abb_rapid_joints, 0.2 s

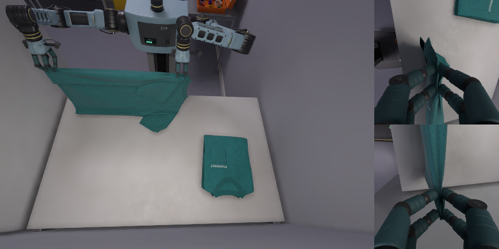R joints -47 82 83 109 93 -111 12, 368 -483 353, 25 0 -97, 97 0 25, 1, tips 18 -4 131, 19 13 132, -19 15 131, -19 -3 130. L joints 109 47 -74 126 -76 103 82, 368 127 352, 25 0 -97, 97 0 25, 0, tips 18 7 132, 19 -9 132, -19 -7 132, -19 9 132. Torso joints 709. Base. Camera 984 83 1056, -43 9 -90, 2 100 9
T_ROB_R: MoveAbsJ [-46.6,81.9,82.7,108.9,93.2,-111.1,11.6], vmax, fine, tool0;
T_ROB_R: g_MoveTo 0.9;
T_ROB_R: Set_thumb [18.3,-4.5,130.5];
T_ROB_R: Set_index [18.6,12.7,132.1];
T_ROB_R: Set_middle [-18.6,14.5,131.0];
T_ROB_R: Set_ring [-18.6,-3.1,130.5];
T_ROB_L: MoveAbsJ [109.1,46.5,-73.8,126.4,-75.7,103.4,81.8], vmax, fine, tool0;
T_ROB_L: g_MoveTo 0.3;
T_ROB_L: Set_thumb [18.5,7.3,132.0];
T_ROB_L: Set_index [18.6,-9.3,132.0];
T_ROB_L: Set_middle [-18.6,-7.5,132.0];
T_ROB_L: Set_ring [-18.6,9.0,132.3];
Set_torso [709.1];
Set_base [0.0,0.0,0.0];

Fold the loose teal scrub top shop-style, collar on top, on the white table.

T_ROB_R: MoveAbsJ [-45.2,86.4,83.3,104.5,92.9,-107.9,11.2], vmax, fine, tool0;
T_ROB_R: g_MoveTo 0.0;
T_ROB_R: Set_thumb [18.2,23.8,111.6];
T_ROB_R: Set_index [18.6,-30.9,99.2];
T_ROB_R: Set_middle [-18.6,-26.2,102.5];
T_ROB_R: Set_ring [-18.6,33.5,98.3];
T_ROB_L: MoveAbsJ [113.6,45.2,-75.4,121.8,-78.8,103.1,78.2], vmax, fine, tool0;
T_ROB_L: g_MoveTo 0.0;
T_ROB_L: Set_thumb [18.4,-23.6,111.1];
T_ROB_L: Set_index [18.6,32.9,98.5];
T_ROB_L: Set_middle [-18.6,33.6,98.5];
T_ROB_L: Set_ring [-18.6,-32.7,98.5];
Set_torso [708.2];
Set_base [0.1,0.0,0.0];
